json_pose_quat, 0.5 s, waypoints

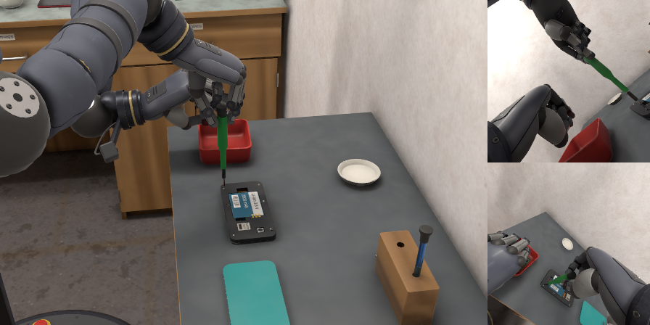R 415 -51 1020, 4 -3 -100, 95 31 2, 1, tips 14 37 124, 15 62 125, 7 45 63, -10 43 56, -22 42 51. L 409 64 961, 83 26 -49, -51 2 -86, 0, tips 21 -44 81, 17 -48 124, 6 -44 74, -10 -40 66, -23 -38 60. Base. Camera 509 -868 1489, -6 83 -56, 100 7 -1
{"right": {"position": [0.415, -0.051, 1.020], "rotation": [0.025, 0.588, 0.808, -0.003], "gripper": 0.001, "thumb": [0.014, 0.037, 0.124], "index": [0.015, 0.062, 0.125], "middle": [0.007, 0.045, 0.063], "ring": [-0.010, 0.043, 0.056], "little": [-0.022, 0.042, 0.051]}, "left": {"position": [0.409, 0.064, 0.961], "rotation": [0.430, -0.648, 0.570, -0.264], "gripper": 0.000, "thumb": [0.021, -0.044, 0.081], "index": [0.017, -0.048, 0.124], "middle": [0.006, -0.044, 0.074], "ring": [-0.010, -0.040, 0.066], "little": [-0.023, -0.038, 0.060]}, "base": [0.000, 0.000, 0.000]}

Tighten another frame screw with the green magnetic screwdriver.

{"right": {"position": [0.414, -0.050, 1.017], "rotation": [0.021, 0.773, 0.634, -0.012], "gripper": 0.000, "thumb": [0.017, 0.055, 0.117], "index": [0.019, 0.044, 0.119], "ring": [-0.010, 0.042, 0.056], "little": [-0.021, 0.041, 0.051]}, "left": {"index": [0.017, -0.048, 0.125], "middle": [0.006, -0.044, 0.075]}, "base": [0.001, 0.000, 0.001]}
